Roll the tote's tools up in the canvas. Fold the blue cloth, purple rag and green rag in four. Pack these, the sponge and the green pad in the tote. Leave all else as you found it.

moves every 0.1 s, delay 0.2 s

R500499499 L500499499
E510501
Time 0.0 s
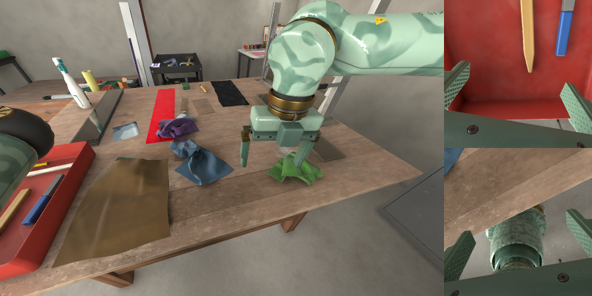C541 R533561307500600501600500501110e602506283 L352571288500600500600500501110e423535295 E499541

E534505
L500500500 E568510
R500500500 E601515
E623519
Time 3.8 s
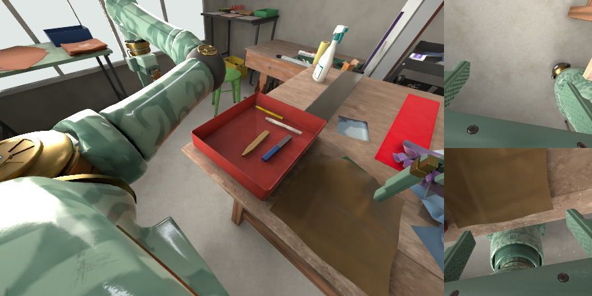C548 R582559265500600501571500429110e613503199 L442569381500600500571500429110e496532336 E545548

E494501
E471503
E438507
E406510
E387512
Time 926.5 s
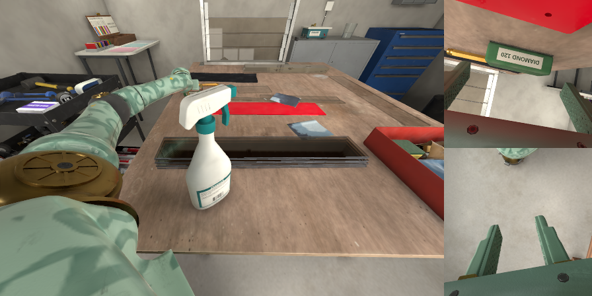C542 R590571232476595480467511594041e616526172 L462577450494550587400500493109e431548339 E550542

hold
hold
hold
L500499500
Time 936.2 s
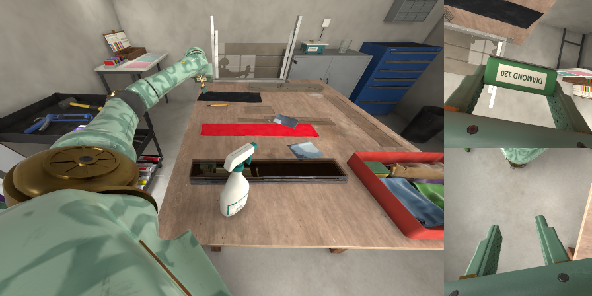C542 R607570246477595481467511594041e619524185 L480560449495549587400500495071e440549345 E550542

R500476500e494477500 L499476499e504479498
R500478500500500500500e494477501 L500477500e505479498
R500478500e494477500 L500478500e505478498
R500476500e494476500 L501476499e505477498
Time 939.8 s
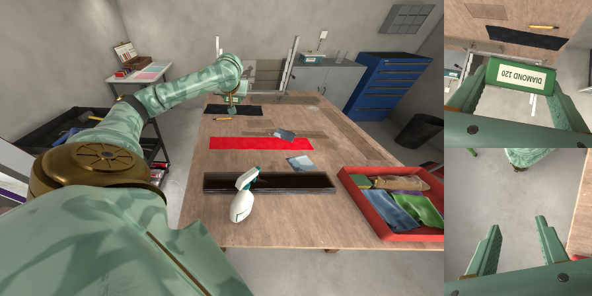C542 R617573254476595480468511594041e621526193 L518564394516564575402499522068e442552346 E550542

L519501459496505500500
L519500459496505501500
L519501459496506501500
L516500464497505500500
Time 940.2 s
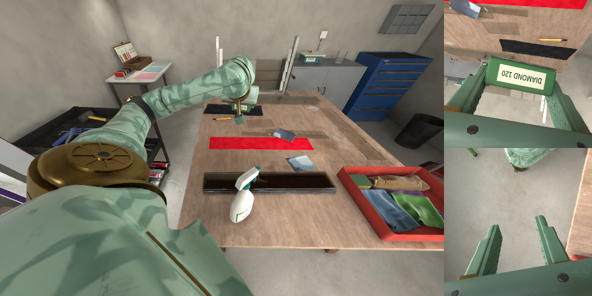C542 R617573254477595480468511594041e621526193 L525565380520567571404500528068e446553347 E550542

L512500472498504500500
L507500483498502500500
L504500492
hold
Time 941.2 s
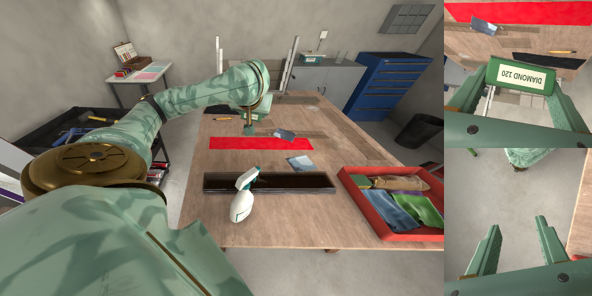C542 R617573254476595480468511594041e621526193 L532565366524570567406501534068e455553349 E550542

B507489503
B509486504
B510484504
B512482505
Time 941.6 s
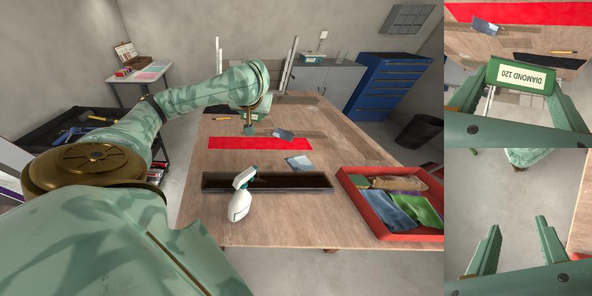C542 R617573254477595480468511594041e621526193 L532565366524570567406501534068e455553349 E550542

B514479506
B515477506
B517475507
B518472508
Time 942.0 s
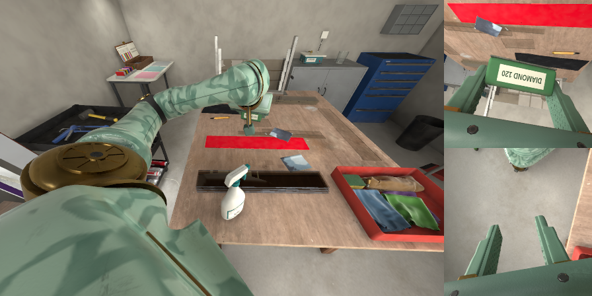C542 R617573254477595480468511594041e621526193 L532565366524570567406501534068e455553349 E550542

B520470508
B521468508
B523466509
B523464510
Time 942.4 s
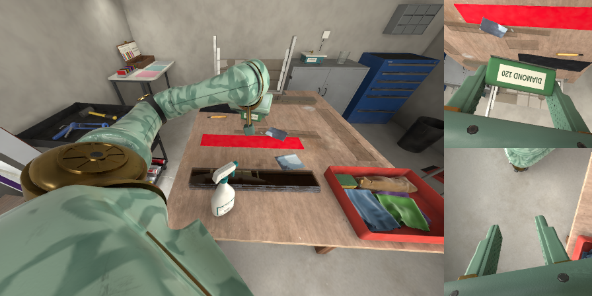C542 R617573254477595480468511594041e621526193 L532565366524570567406501534068e455553349 E550542

B525463511
B526461511
B527460511
B527458511
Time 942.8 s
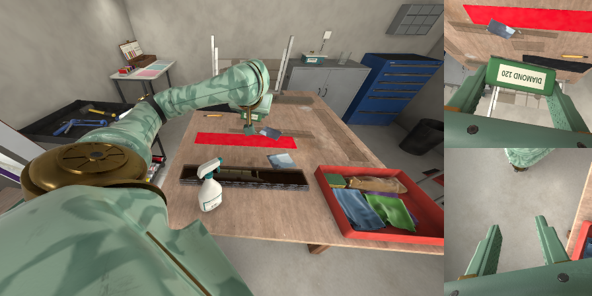C542 R617573254477595480468511594041e621526193 L532565366524570567406501534068e455553349 E550542

B528457511
B529456512
B530456512
B531455513
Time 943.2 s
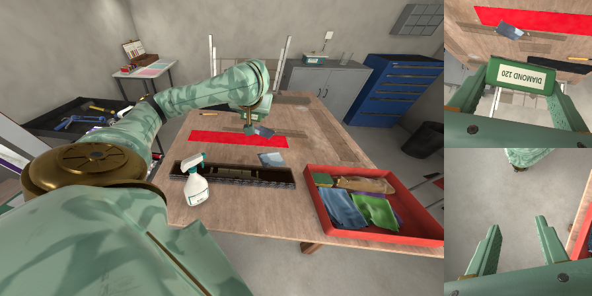C542 R617573254477595480468511594041e621526193 L532565366524570567406501534068e454553349 E550542

B531454513
B531453513
B531453512
B531453512
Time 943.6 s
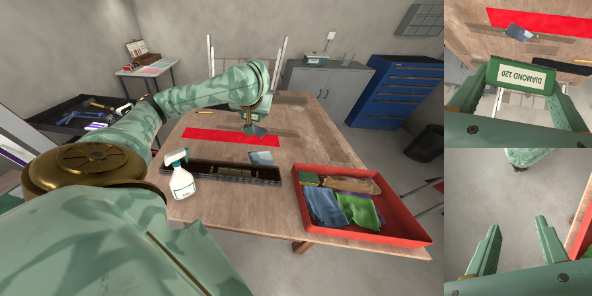C542 R617573254477595480468512594041e624526193 L532565365524570567406501534068e457553348 E550542

B531453513
B531454513
B531454513
B530454512
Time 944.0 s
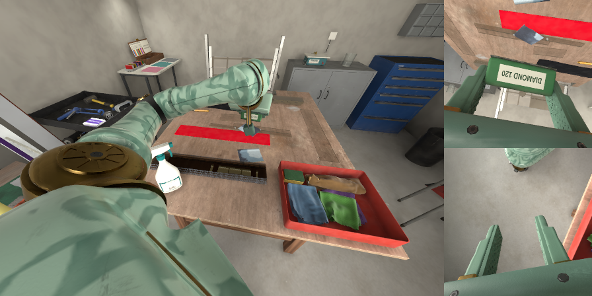C542 R617573254476595480468511594041e624526193 L531565366524570567406500534068e456553348 E550542

B529455512
B529456512
B529457512
B528458512
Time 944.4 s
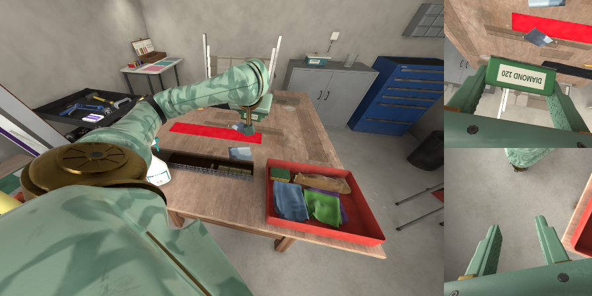C542 R617573254476595480468511594041e621526193 L531565366524570567406500534068e454553349 E550542

B527459511
B526461511
B525462510
B524464510
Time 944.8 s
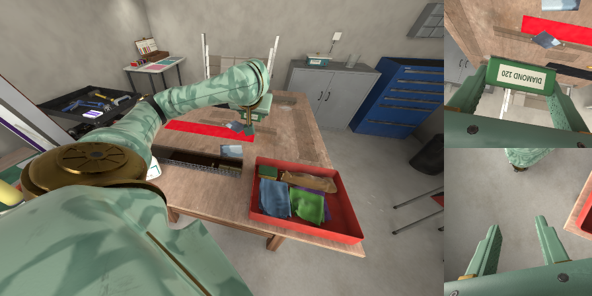C542 R617573254476595480468511594041e621526193 L531565366524570567406500534068e454553349 E550542

B523465509
B522467509
B521469508
B519471508
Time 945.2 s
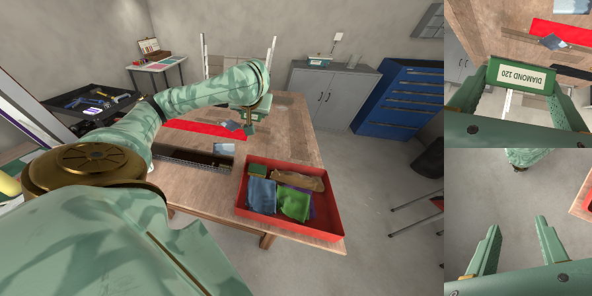C542 R617573254476595480468511594041e621526193 L532565366524570567406501534068e454553349 E550542

B517474507
B516476507
B515478506
B513480505
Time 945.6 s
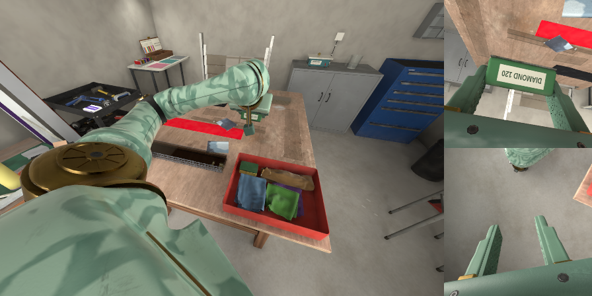C542 R617573254476595480468511594041e621526193 L531565366524570567406500534068e454553349 E550542

B511483504
B509486504
B508488504
B506491503
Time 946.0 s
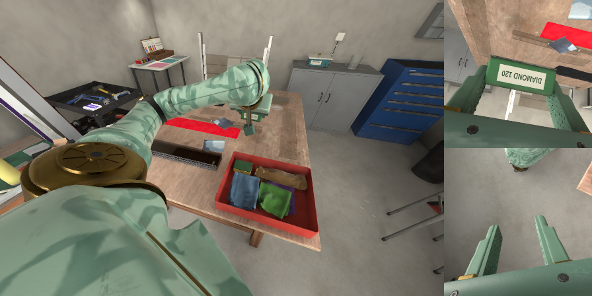C542 R617573254476595480468511594041e622526193 L531565366524570567406500534068e455553349 E550542

B504494502
B502496501
hold
hold
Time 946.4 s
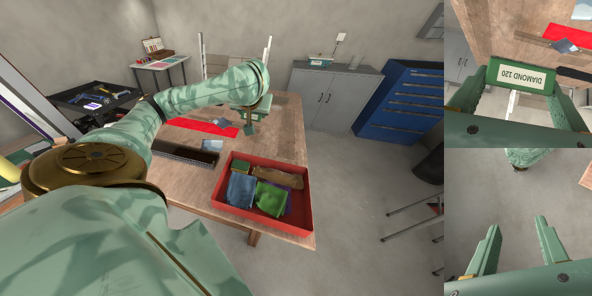C542 R617573254476595480468511594041e621526193 L531565366524570567406500534068e454553349 E550542

hold
L499507499
L499515498
L499524498
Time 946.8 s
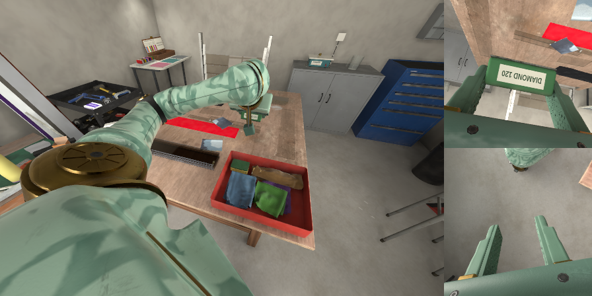C542 R617573254476595480468511594041e621526193 L532565366524570567406501534068e454554349 E550542

L499530498
L498534497
L498534496501500500500
L498534496
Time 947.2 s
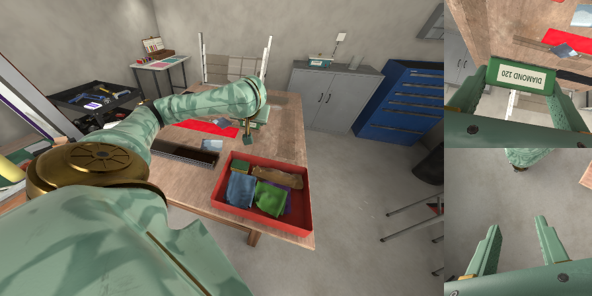C542 R617573254476595480468511594041e621526193 L531576365524570567406500534068e451559347 E550542

L499534497
L499534497
L498535497
L498534496501500499500
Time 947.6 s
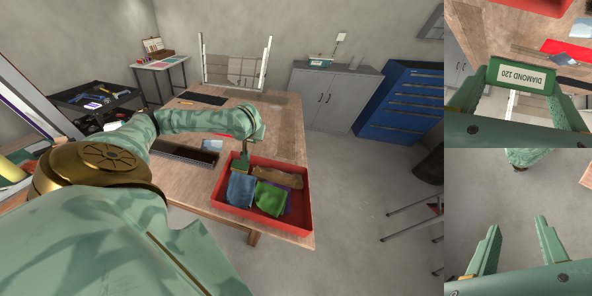C542 R617573254476595480468511594041e621526193 L531591364524570568406500534068e448564345 E550542

L498534496
L499534496
L499534497
L498534497
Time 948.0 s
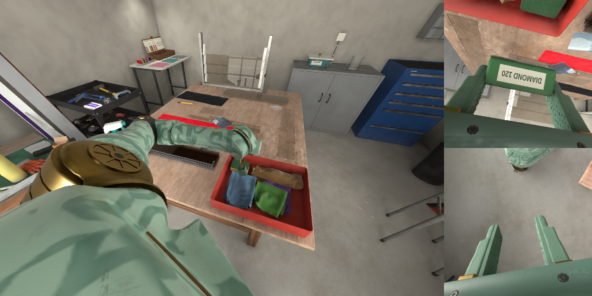C542 R617573254476595480468511594041e621526193 L530603363524569568406500533068e447568343 E550542

L498534497
L499534497501500500500
L499534497
L498534497
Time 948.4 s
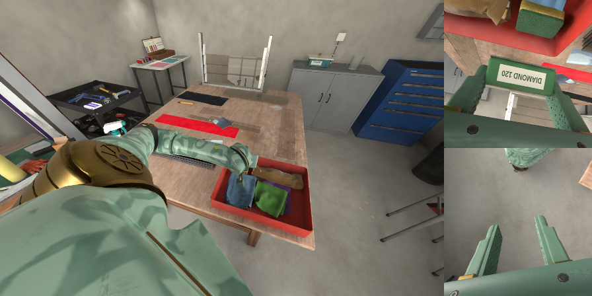C542 R617573254476595480468511594041e621526193 L530618362524569568406500533068e446573341 E550542

L499534497
L499534497
L499533497
L499527497
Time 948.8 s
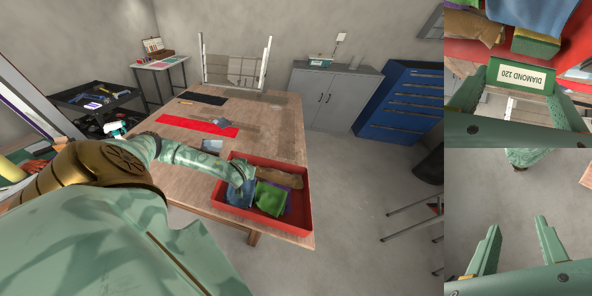C542 R617573254477595480468511594041e621526193 L529632361524568569406500533068e447579338 E550542

L499519498
L499510499
hold
hold
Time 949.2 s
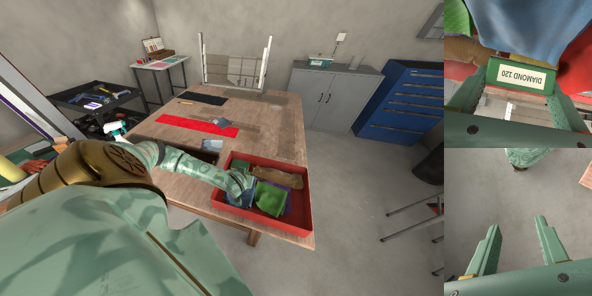C542 R617573254476595480468511594041e621526193 L529645360524568569406500533068e449584335 E550542

L500499499
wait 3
L501500500
hold
hold
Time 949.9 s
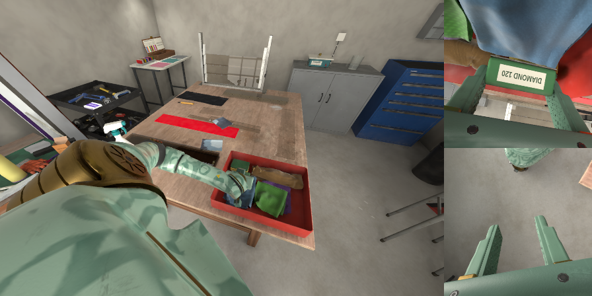C542 R617573254476595480468511594041e621526193 L529645360524568569406500533068e449584335 E550542

hold
L499500499
L499502499
L499504500
L500505500
L500505500
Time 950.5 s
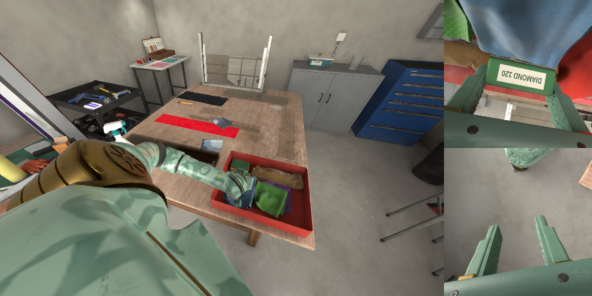C542 R617573254476595480468511594041e621526193 L529645360524568569406500533068e449584335 E550542

L500505500
L499505500
L499505499
L499505499
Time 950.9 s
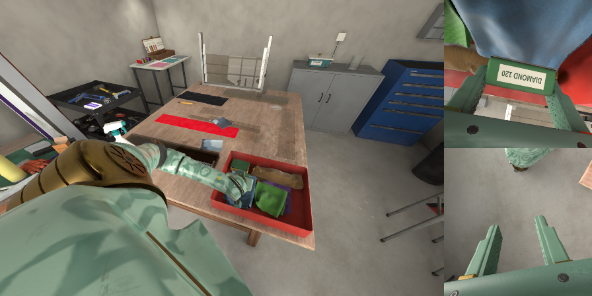C542 R617573254476595480468511594041e621526193 L529648360524568569406500534068e449585335 E550542

L499505500
L500504500
L500504499
L499505499
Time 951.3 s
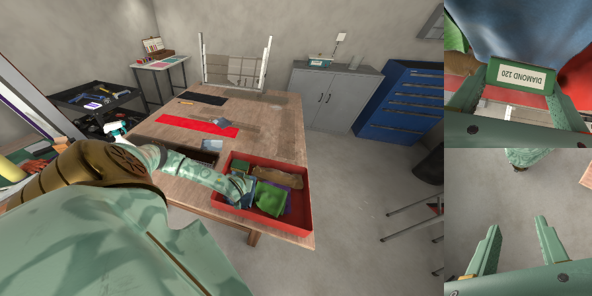C542 R617573254476595480468511594041e621526193 L529650360524568569406500533068e450586334 E550542

L499506499
L500505500
L500504500
L499503500
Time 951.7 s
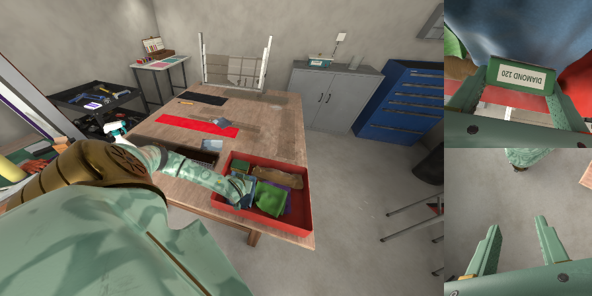C542 R617573254476595480468511594041e621526193 L529652360524568569406500533068e450586334 E550542

hold
hold
hold
L500500500500500499510
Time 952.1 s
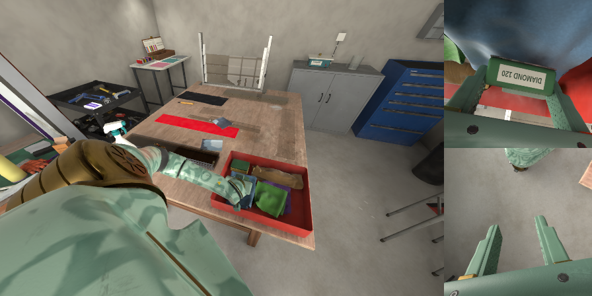C542 R617573254476595480468511594041e621526193 L529654360524568569406500534068e450587333 E550542

L500500500500500499506
hold
hold
L500499500500500500509
hold
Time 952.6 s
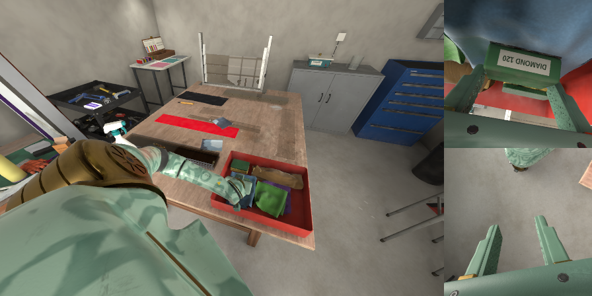C542 R617573254476595480468511594041e621526193 L529654360525568569406501534075e450587333 E550542

hold
hold
L500500499500500500510
hold
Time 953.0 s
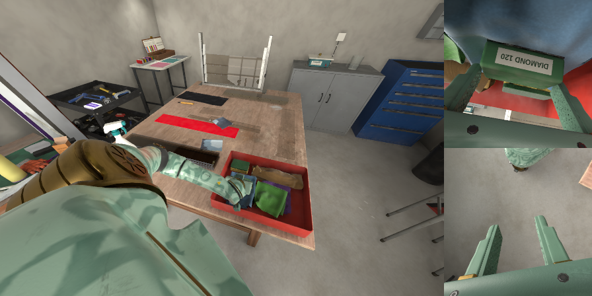C542 R617573254476595480468511594041e621526193 L529654360525568569406501534084e450587333 E550542

hold
L499499500
L499499500500500500508
hold
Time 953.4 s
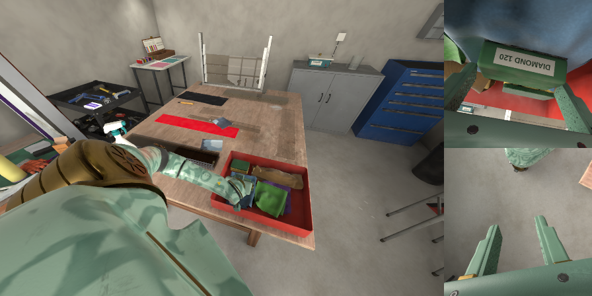C542 R617573254476595480468511594041e621526193 L529654360525568569406500534094e450587333 E550542

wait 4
L500497499
L499491496
L497484494
L496477491
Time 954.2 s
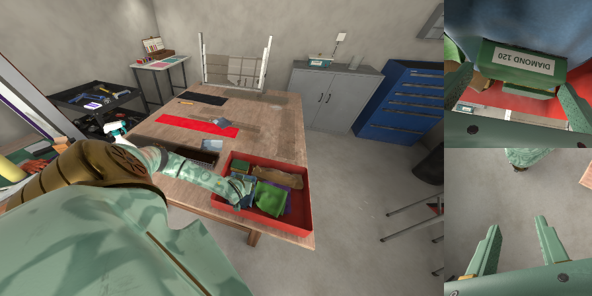C542 R617573254476595480468511594041e621526193 L529654360525568569406500534102e450587333 E550542

L495473491499500500500
L495471493498499501500
L494472497497500502500
L494472500496500502500
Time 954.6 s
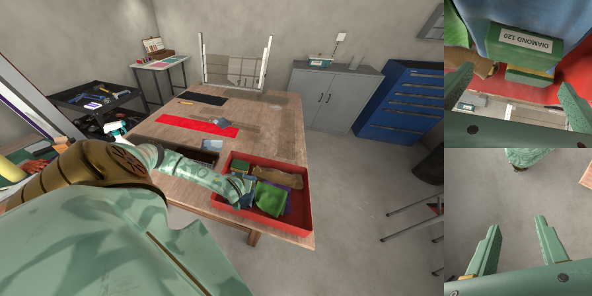C542 R617573254476595480468511594041e621526193 L527644356525569568406501534102e446583335 E550542

L494472501495500502500
L494472502494500502500
L494471503494500502500
L494471502494500502500
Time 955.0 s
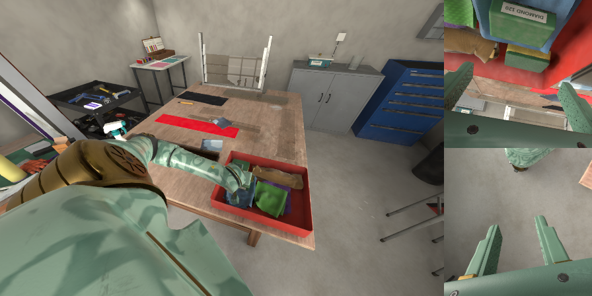C542 R617573254476595480468511594041e621526193 L525633356523573564406500533102e444578337 E550542

L493472502495500502500
L493472503495500502500
L493472505494500502500
L493473506493500503500
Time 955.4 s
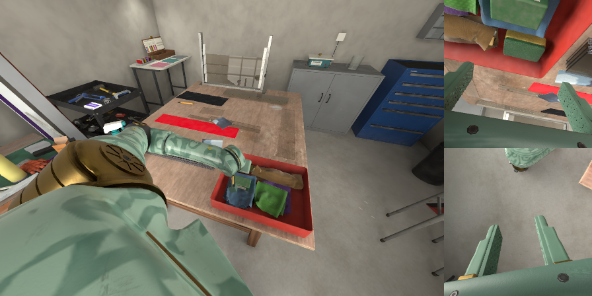C542 R617573254476595480468511594041e621526193 L522622357521579558406501534102e441570340 E550542

L492474508493499503500
L491474509492500503500
L491475510492500503500
L491475510492500503500
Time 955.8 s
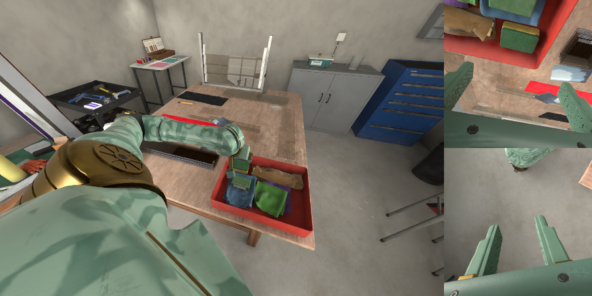C542 R617573254476595480468511594041e621526193 L519609359518585550406501533102e437560343 E550542

L491474510492500503500
L491474510491500503500
L491477509492500503500
L493482507494500503500
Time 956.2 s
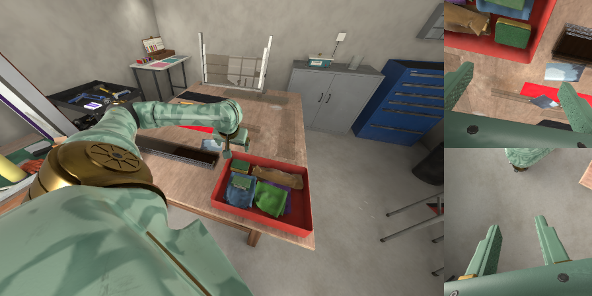C542 R617573254476595480468511594041e621526193 L516600363515590540406501533102e436554343 E550542

L496489504
L499495502
L499499500499500500500
hold
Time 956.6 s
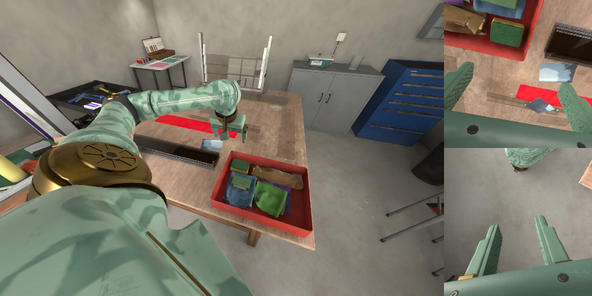C542 R617573254476595480468511594041e621526193 L513592366512594532406500533102e435551344 E550542

hold
hold
hold
hold
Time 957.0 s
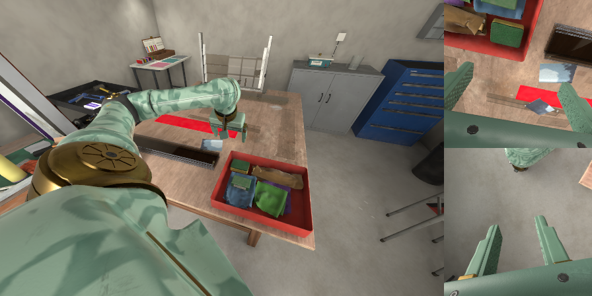C542 R617573254476595480468511594041e621526193 L513592366512594531406501533102e435551344 E550542

hold
hold
hold
L500499500
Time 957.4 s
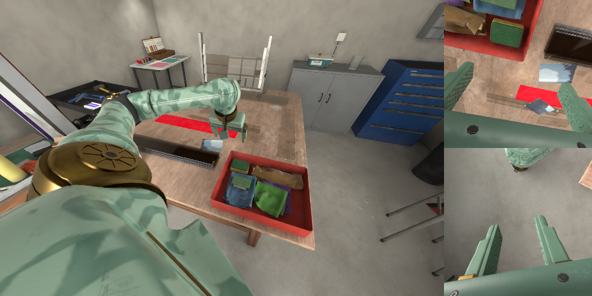C542 R617573254476595480468511594041e621526193 L513592366512594531406501533102e435551344 E550542

hold
hold
hold
hold
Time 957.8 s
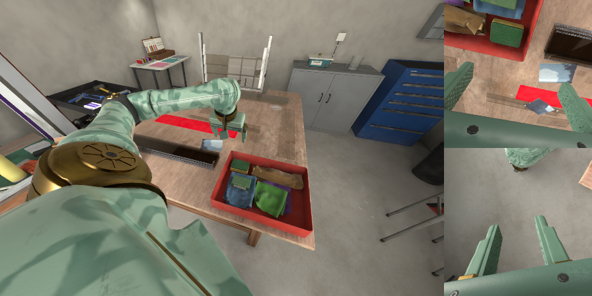C542 R617573254476595480468511594041e621526193 L513592366512594531406501533102e435551344 E550542

done
